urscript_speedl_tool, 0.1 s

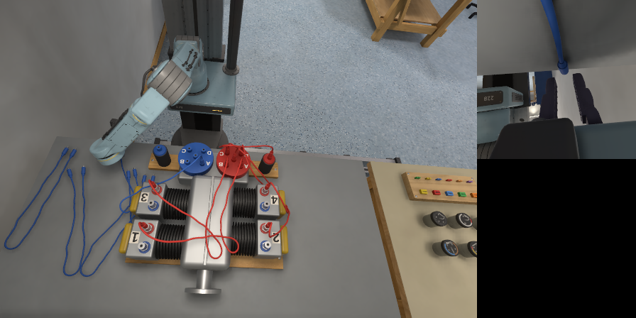R -402 846 485, -19 80 57, -95 0 -31, 21. Base. Camera 883, 9 88 46, 99 -10 0

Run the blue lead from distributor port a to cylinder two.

speedl(in_tool([0.021, 0.004, 0.053, 0.00, -0.14, -0.04]), a=5)
rq_move(179)
set_base([0.000, 0.000, 0.00])
